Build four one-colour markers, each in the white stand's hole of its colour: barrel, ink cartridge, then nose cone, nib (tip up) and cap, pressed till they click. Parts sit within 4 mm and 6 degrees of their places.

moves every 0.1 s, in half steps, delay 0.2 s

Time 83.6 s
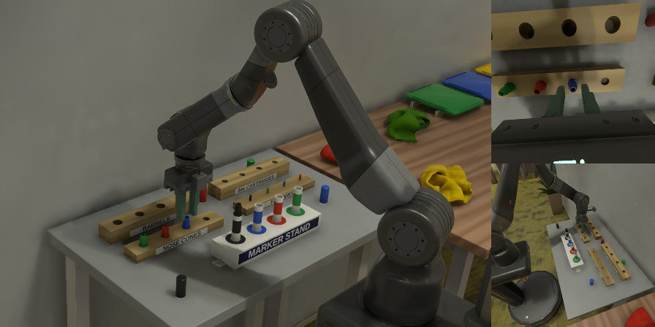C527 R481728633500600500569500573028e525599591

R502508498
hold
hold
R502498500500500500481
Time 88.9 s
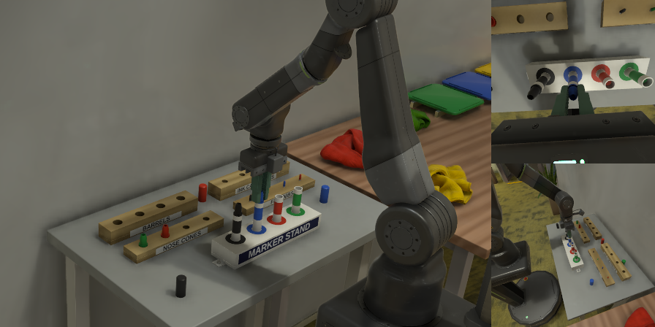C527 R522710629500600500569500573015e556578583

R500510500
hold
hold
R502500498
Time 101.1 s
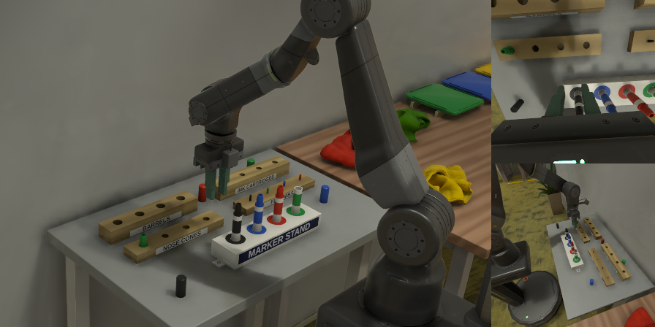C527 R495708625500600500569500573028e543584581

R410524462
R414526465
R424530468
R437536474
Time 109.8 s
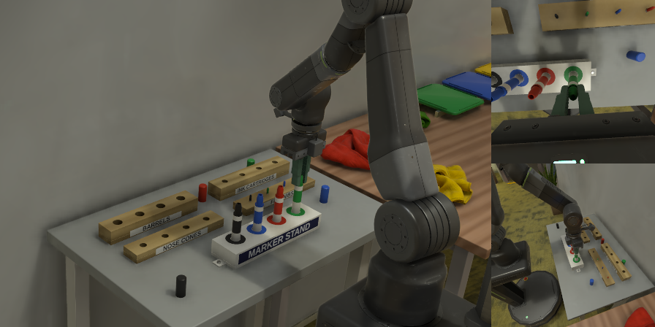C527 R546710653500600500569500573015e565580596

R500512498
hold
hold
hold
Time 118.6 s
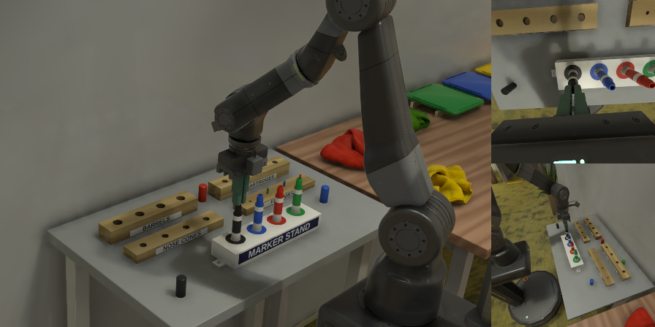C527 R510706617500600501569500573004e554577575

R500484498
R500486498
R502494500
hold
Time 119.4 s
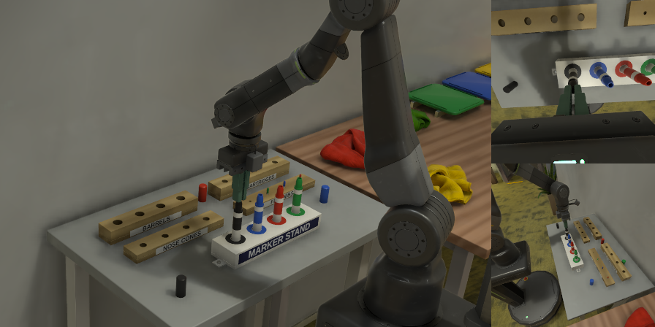C527 R510704617500600500569500573004e556576574

R500512500
hold
hold
hold
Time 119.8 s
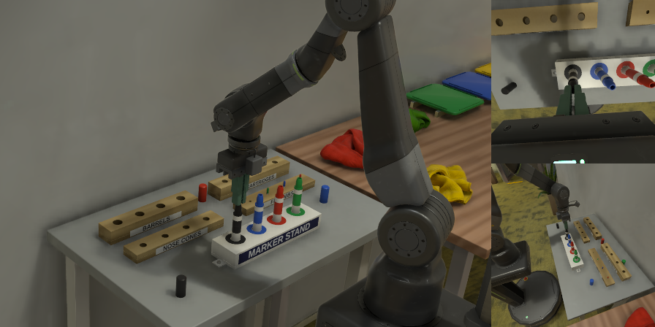C527 R510706617500600500569500573006e554577575

hold
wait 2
R502484498
R504468503
R513464526
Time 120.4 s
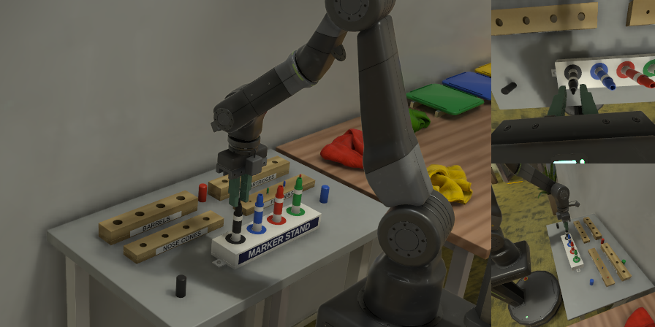C527 R510706617500600500569500573022e554577575

R524470551
R531492573
R535516585
R537530589
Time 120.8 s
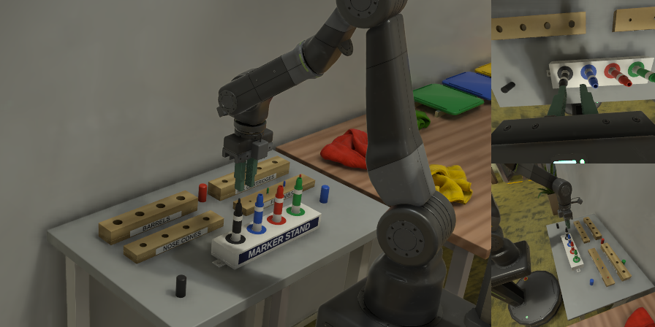C527 R514699625500600500569500573022e559575575

R539532590
R539532588
R539532588
R537530588
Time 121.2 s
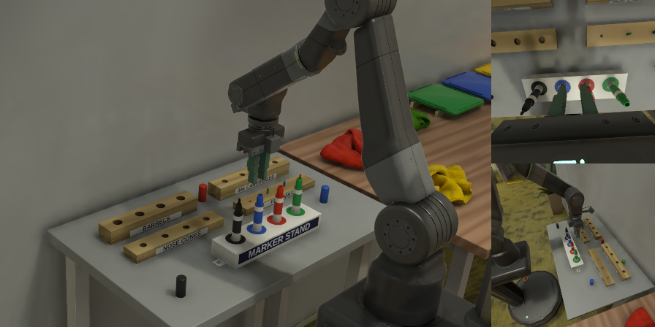C527 R522705645500600500569500573022e556580588

R537530588
R537532588
R537532588
R537532586
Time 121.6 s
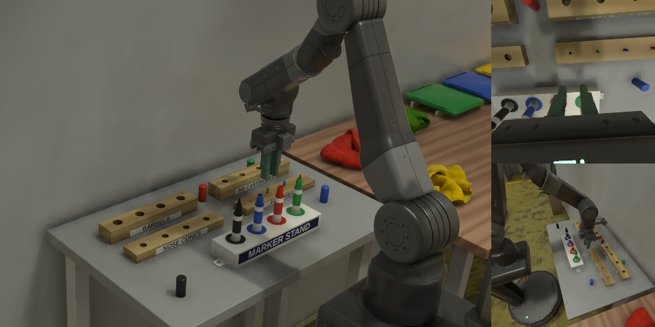C527 R530713665500600500569500573022e555587603

R538532584
R532532577
R528530566
R518524545
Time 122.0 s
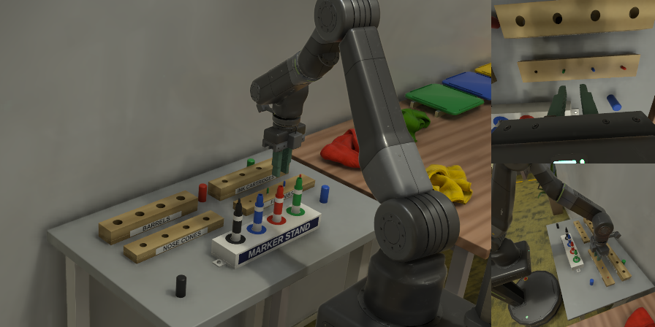C527 R538720684500600500569500573022e556596618

R511518524
R505510507
hold
R500498498
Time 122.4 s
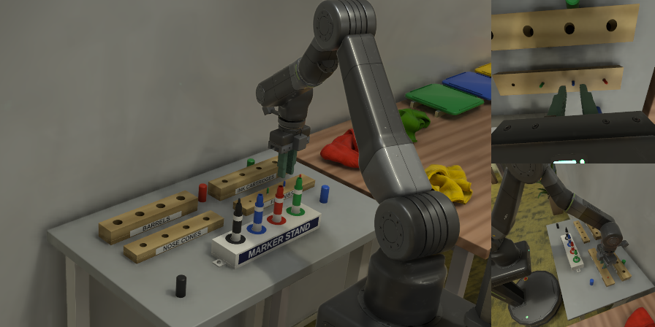C527 R542726693500600500569500573022e556604627

hold
hold
hold
R499498496
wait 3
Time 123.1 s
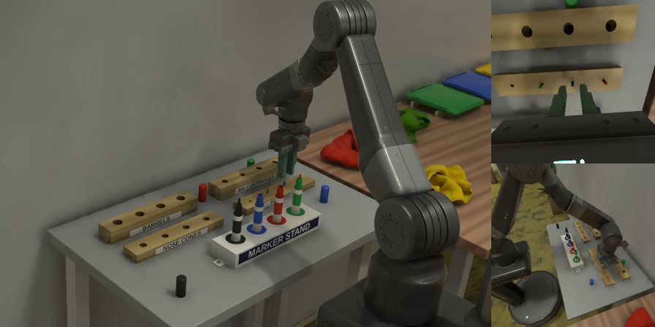C527 R542726693500600500569500573022e556604627

R501514496
R501530496
R500532498
R500522498
R501510496
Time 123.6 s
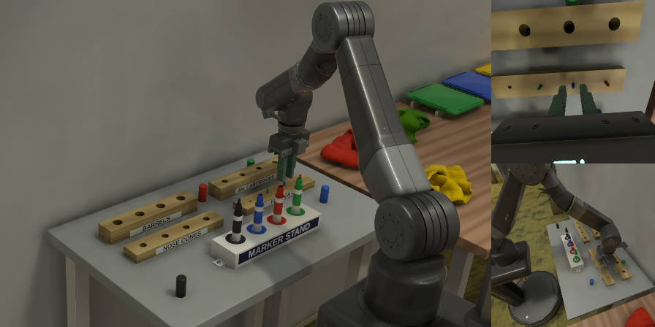C527 R542729693500600500569500573022e556606628

hold
hold
R500498498500500500478
hold
hold
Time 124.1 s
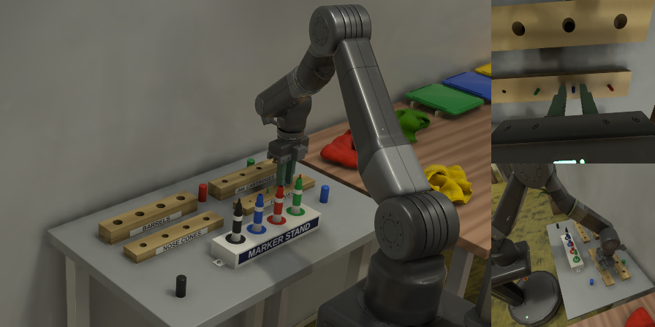C527 R542732693500600500569500573022e555607629

hold
hold
hold
hold
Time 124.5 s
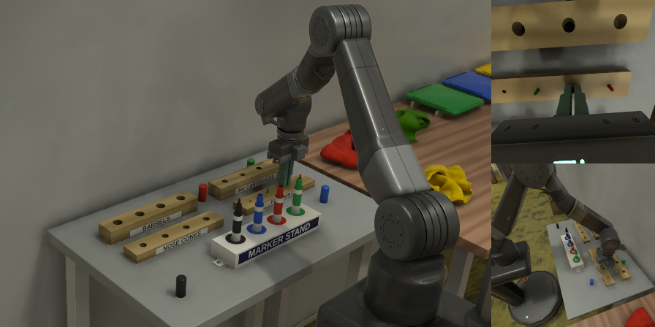C527 R542732693500600500569500573004e555607629

hold
R500484498
R499466496
R496446485
R492432471
R485434444
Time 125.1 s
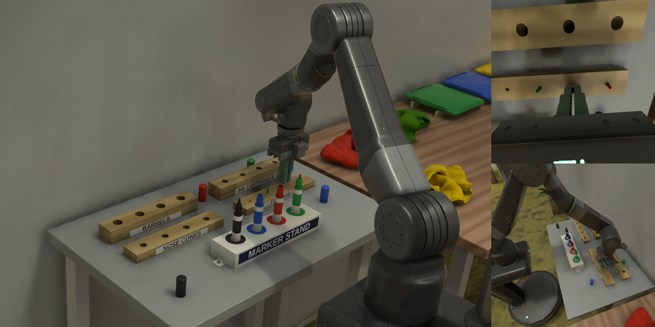C527 R542729693500600500569500573004e556605628

R478446422
R473456412
R474462408
R474464406
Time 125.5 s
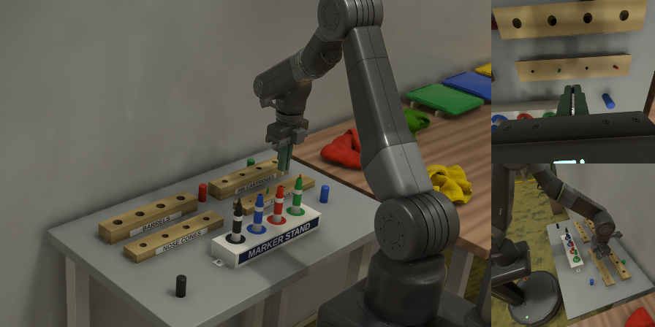C527 R538716682500600500569500573004e557594616

R474466408
R474466408
R474466408
R474466408
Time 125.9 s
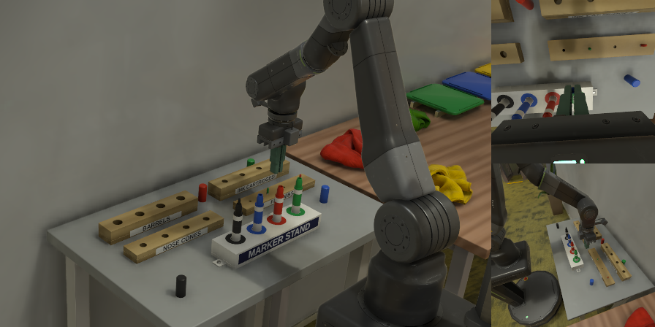C527 R532708662500600501569499573004e558584600

R475466410
R477472416
R479478427
R487490448
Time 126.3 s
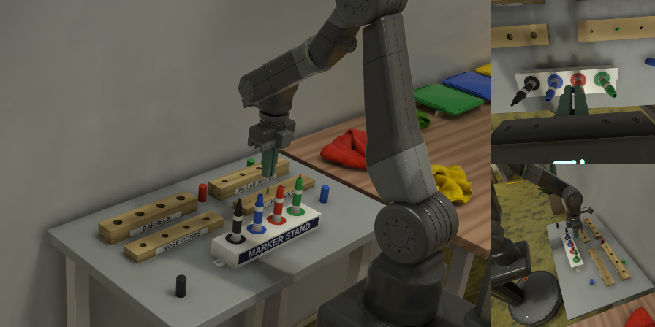C527 R526700641500600500569499573004e561577585

R492500467
R496502485
hold
hold
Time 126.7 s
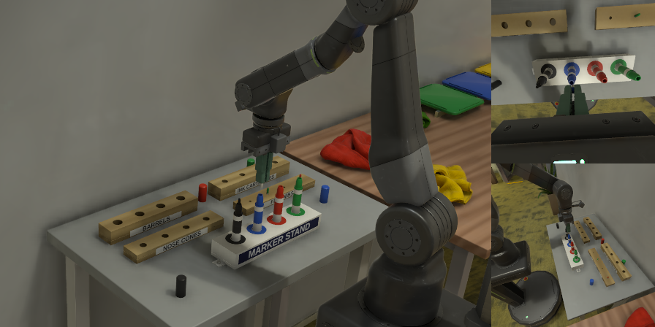C527 R523698629500600500569500573004e563574577

hold
hold
hold
R502500500
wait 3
R502510500
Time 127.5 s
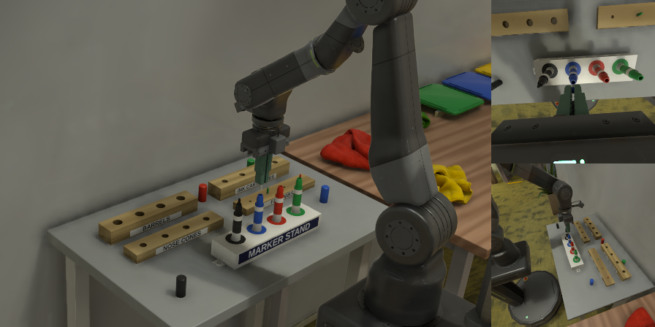C527 R523698629500600500569500573004e563575577

R502520500
R502520498
R502514498
R500512498
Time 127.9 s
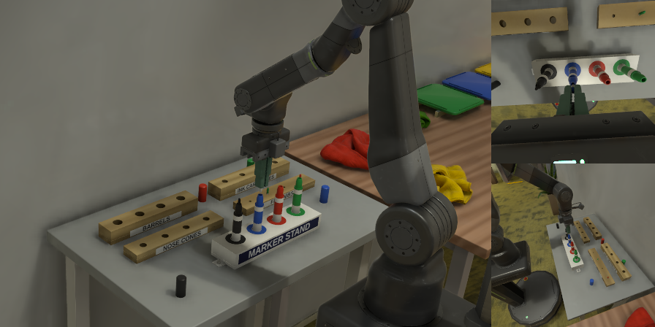C527 R523701629500600500569500573004e562575578

R500512500
R502514500
R502516498
R502514498
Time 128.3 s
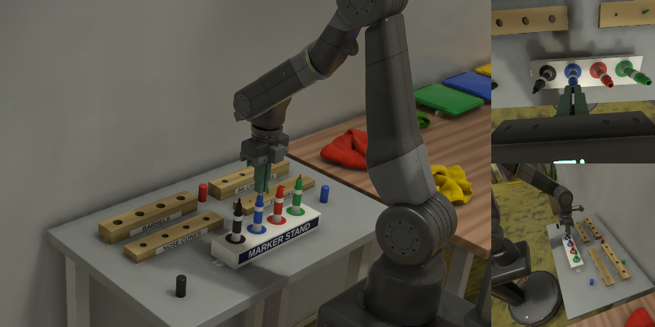C527 R523704629500600500569500573004e560576580

R502514498
R502516498
R502518498
hold
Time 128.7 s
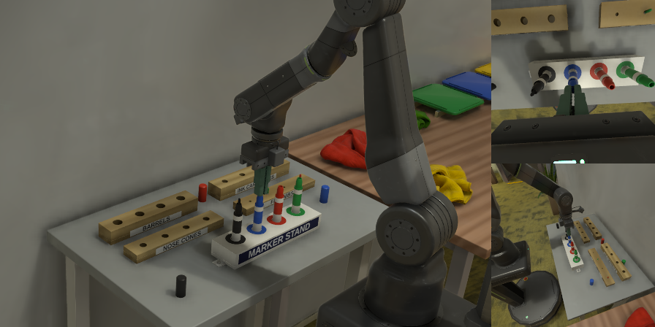C527 R523706629500600500569500573004e558577581

hold
R502510498
R502500498
R500492498
R500484500
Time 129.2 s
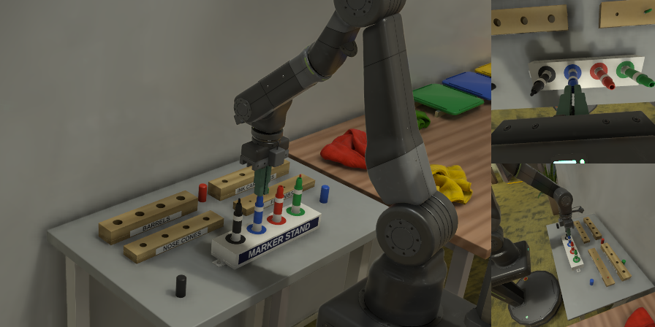C527 R523706629500600500569500573004e559577581

hold
R502494498
hold
hold
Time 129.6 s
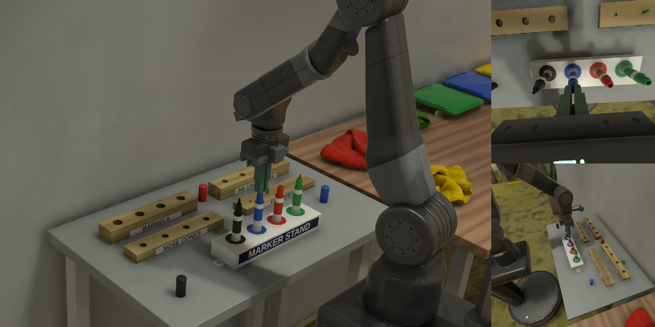C527 R523704629500600500569500573004e560576580

R502508500
R502514500500500500518
R500510498
hold
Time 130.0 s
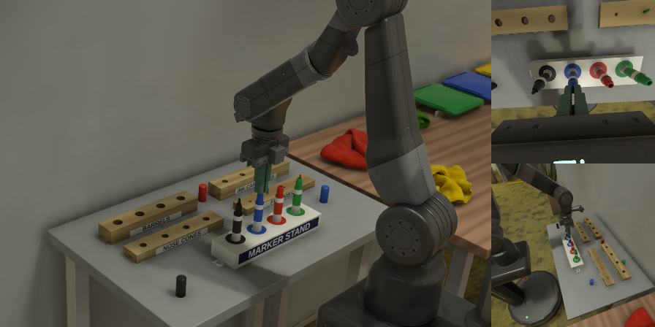C527 R523705629500600500569500573004e559576580

R502500498
hold
hold
hold
R500484500
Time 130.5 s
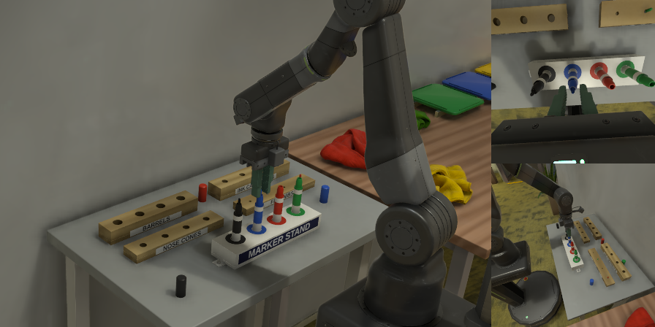C527 R523706629500600500569500573022e559577581

R501470504
R513464524
R522470549
R529492570
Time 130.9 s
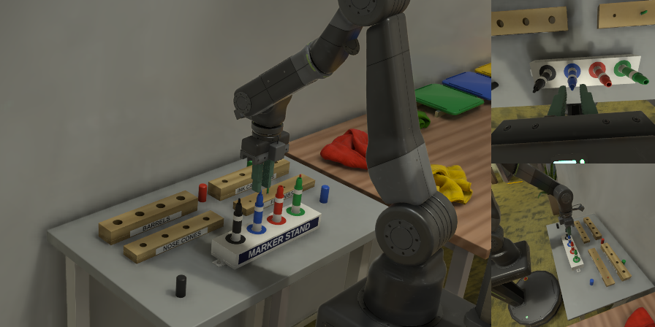C527 R523702630500600500569500573022e560576579

R534516583
R537528589
R537532589
R535532587
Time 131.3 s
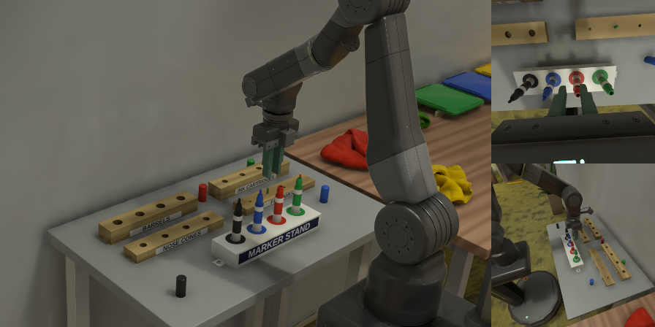C527 R530702646500600499569500573022e562578587

R535532587
R537532586
R537532586
R535530585
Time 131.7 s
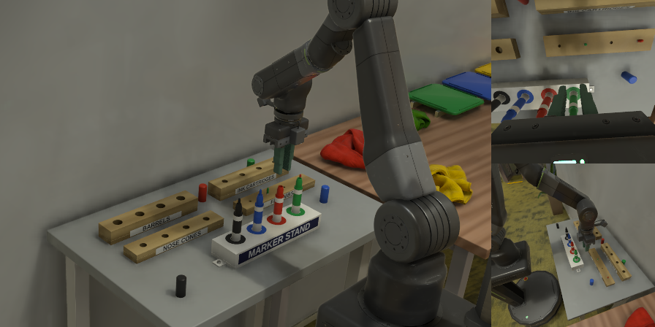C527 R537709667500600499569500573022e559585602

R535530585
R535532585
R535532585
R532532577
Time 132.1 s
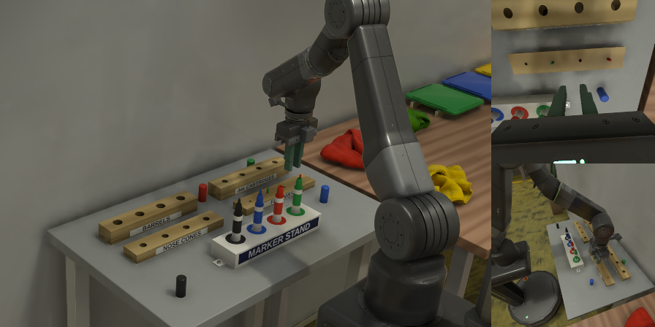C527 R547717689500600499569500573022e561597621

R526530564
R517524543
R509518523
R505510509
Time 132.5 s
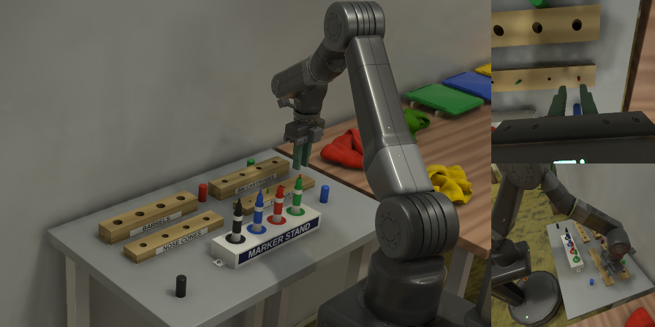C527 R552724703500600499569500573022e562605631

hold
hold
hold
hold
hold
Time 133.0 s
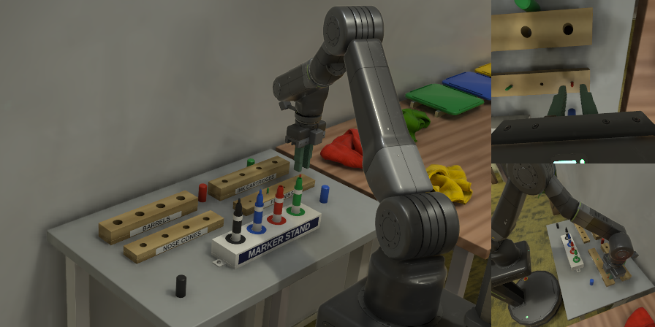C527 R553726705500600500569500573022e562608634

R499496496
hold
R499496496
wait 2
R501516496
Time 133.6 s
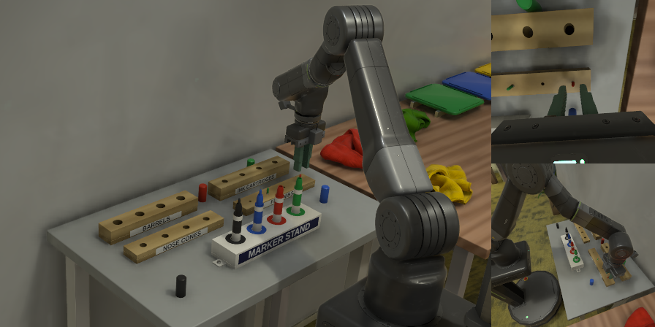C527 R553725704500600500569500573022e562608633

R501530496
R501532496
R501524496
hold
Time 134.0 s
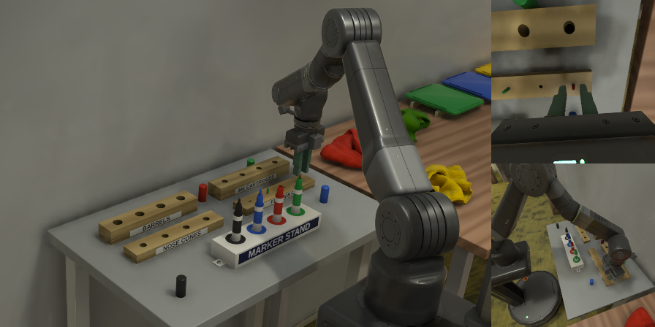C527 R553731704500600500569500573022e561611635

R500500498
R500498498500500500478
hold
hold
hold
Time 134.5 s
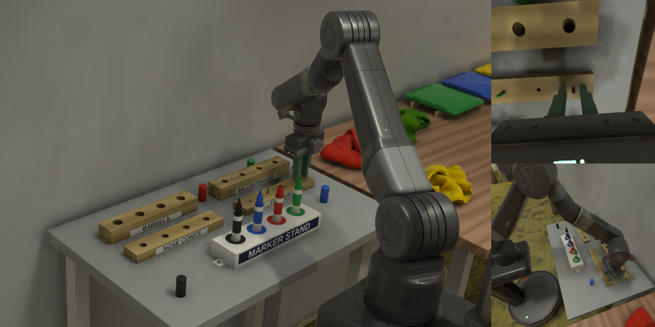C527 R553732704500600500569500573022e561612636

hold
hold
hold
hold
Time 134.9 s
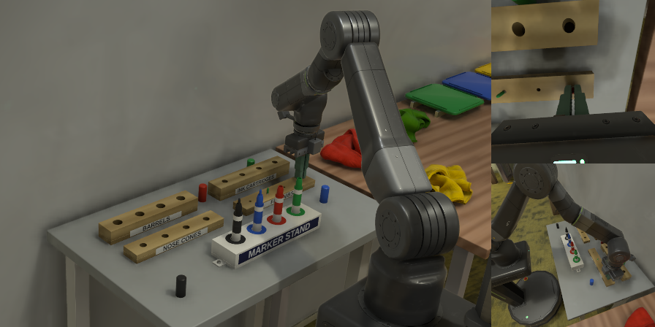C527 R553732704500600500569500573004e561612636

R500484498
R501466496
R498446486
R492432471
R485434446
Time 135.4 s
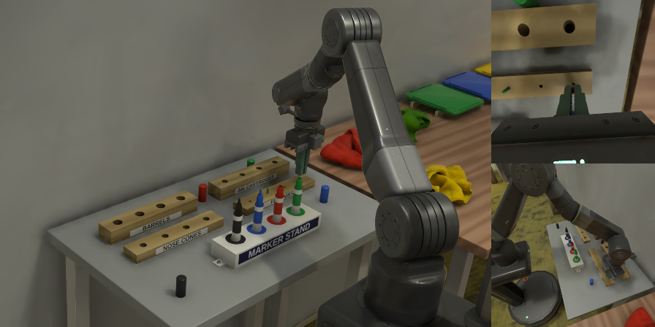C527 R553728704500600500569500573004e562610634

R480446425
R475456414
R474462408
R474464408
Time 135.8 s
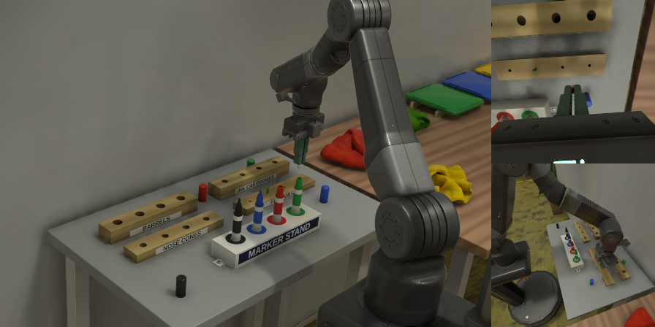C527 R548714688500600500569500573004e562595619

R474464408
R476464408
R476466408
R474466408
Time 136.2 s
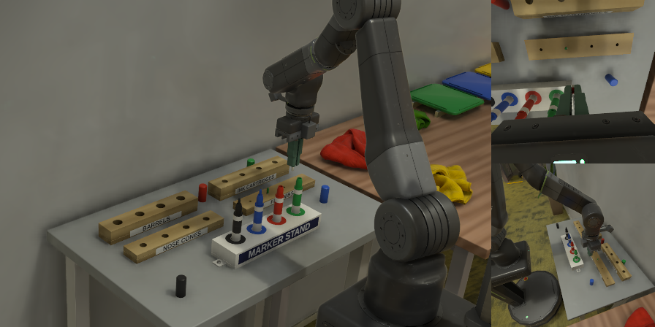C527 R542706668500600500569500573004e563584603

R473466410
R479472417
R481480429
R487490448
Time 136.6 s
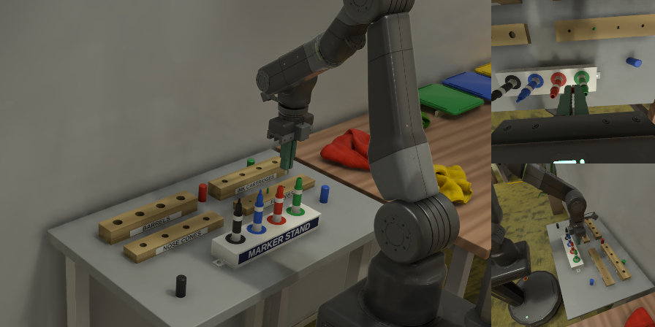C527 R537699649501600500569499573004e565577588

R492498467
R496502485
hold
hold
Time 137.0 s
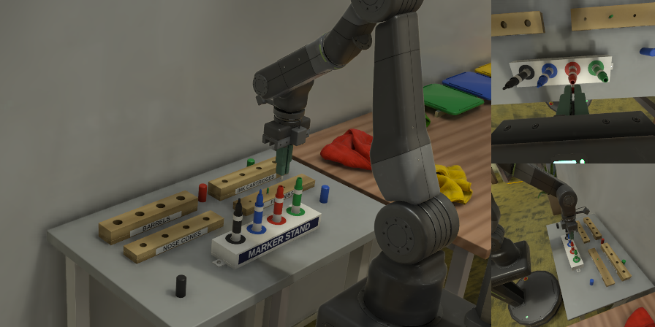C527 R535698641500600500569500573004e566575583

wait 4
R502500500
hold
hold
hold
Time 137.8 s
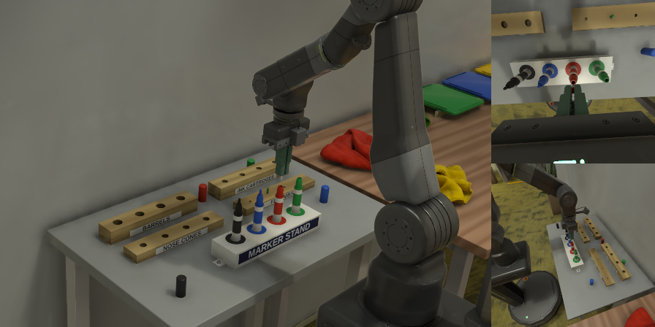C527 R534698641500600500569500573004e566575583

R502510498
R502520498
R500520498
R500514498
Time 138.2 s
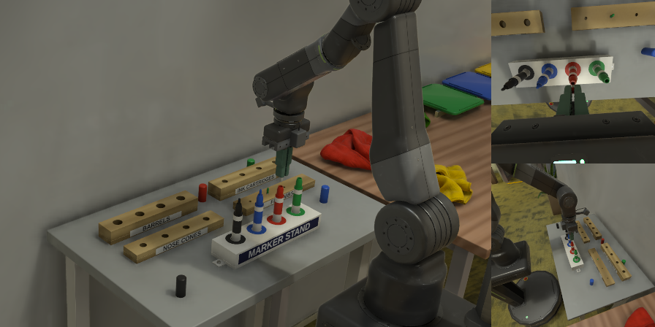C527 R535700641500600500569500573004e566575583

R502512498
R502512498
R502514498
R500516498
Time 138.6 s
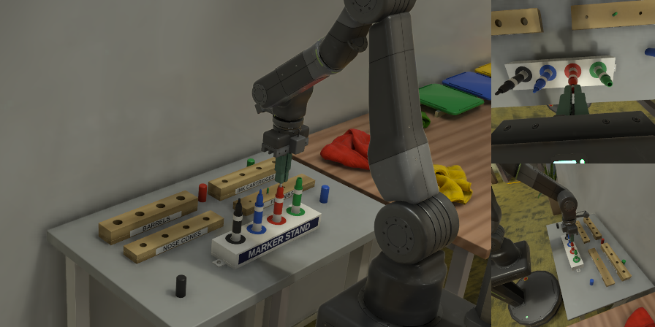C527 R535703641500600500569500573004e564577585

R500514498
R500512498
R502516498
R502518498
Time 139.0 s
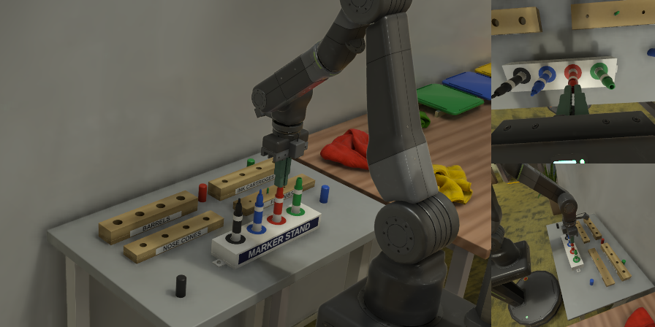C527 R535706641500600500569500573004e562577587

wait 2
R500510498
R500500498
R502492498
R502484498
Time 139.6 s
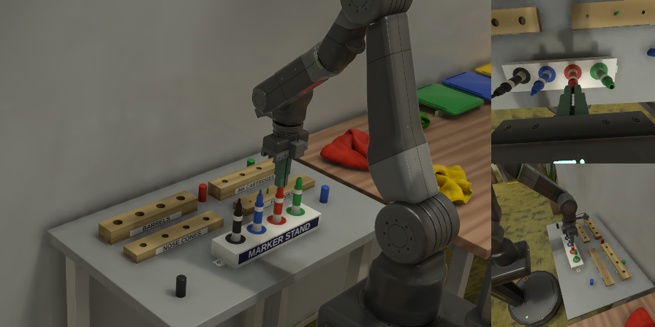C527 R535706641500600500569500573004e562577587

hold
R500494498
hold
hold
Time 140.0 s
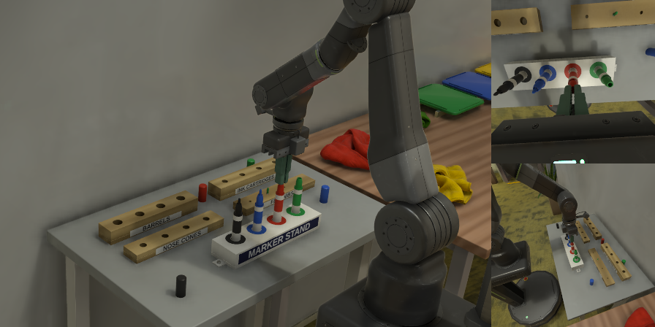C527 R535704641500600500569500573004e564577586

R502508500
R502516500502500500518
R500512498
hold
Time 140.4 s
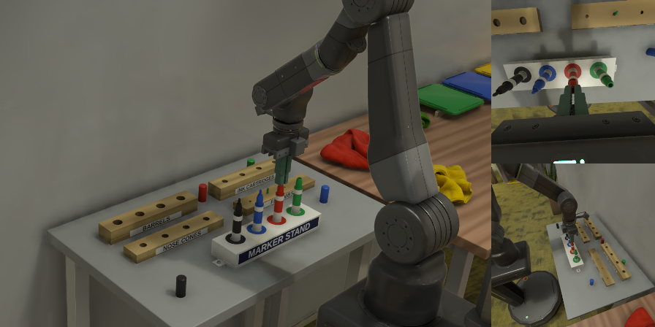C527 R535705641500600500569500573004e563577586

hold
hold
hold
hold
hold
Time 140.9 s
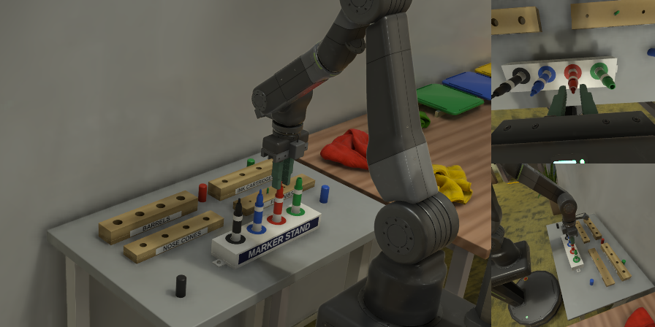C527 R535706641500600500569499573022e562577587

R500484500
R501472504
R499470522
R496480548
R493506570
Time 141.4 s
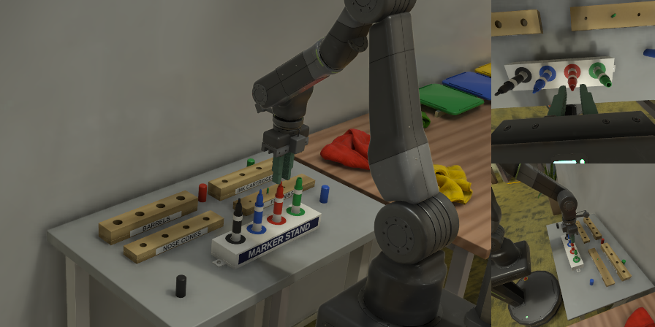C527 R535702642500600501569499573022e564576585

R493532582
R491546586
R491550584
R494552580
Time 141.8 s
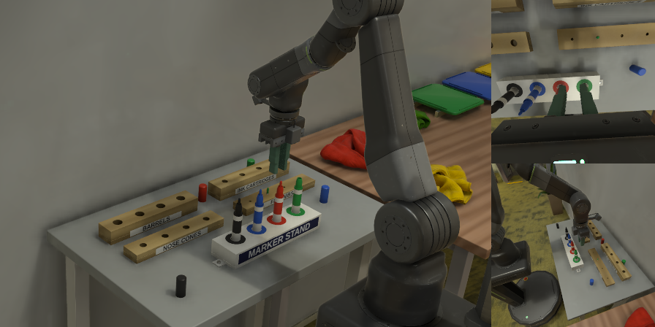C527 R533705658500600500569500573022e560581595

R494552576
R494554564
R496552550
R496540530
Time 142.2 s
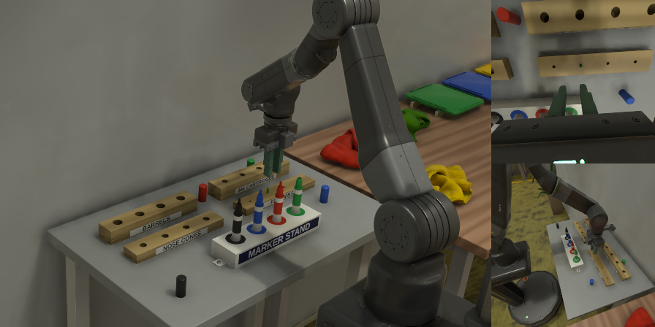C527 R531717676500600500569500573022e554592611

R498528512
hold
R502502498
R500498498
